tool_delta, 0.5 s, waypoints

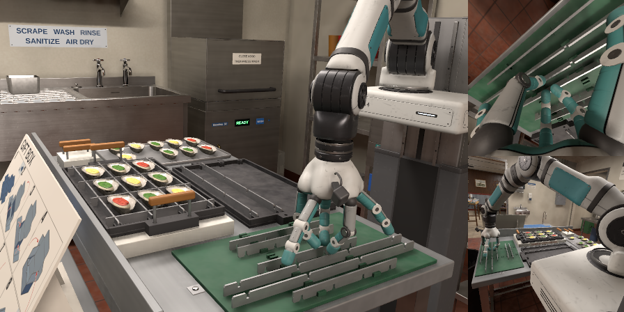R 166 333 686, 1 100 -1, -52 1 86, 15, tips 0 -14 147, 111 -36 129, 10 13 146, -10 13 147, -111 -36 130. Base. Camera 377, 1 26 96, 100 -3 0

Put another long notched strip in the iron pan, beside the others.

R501498502500501501500t500499501i500500500m500501500r500500500l499500499 B500500500
